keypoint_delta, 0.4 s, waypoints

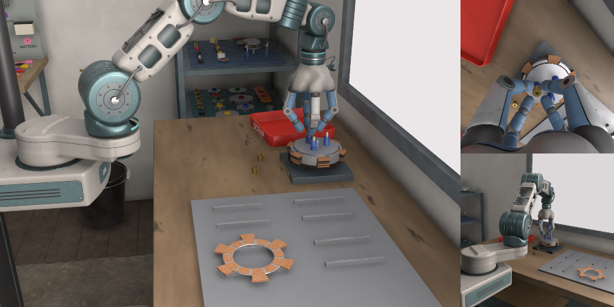R 190 469 1216, 0 100 0, 4 0 -100, 26, tips 0 -23 157, 23 0 157, 0 23 157, -23 0 157. Base. Camera 582, -1 41 91, 100 2 0

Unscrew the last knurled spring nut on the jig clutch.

R500503500539500489462500511t500500500i499500500m500500500r500500500 B500500500
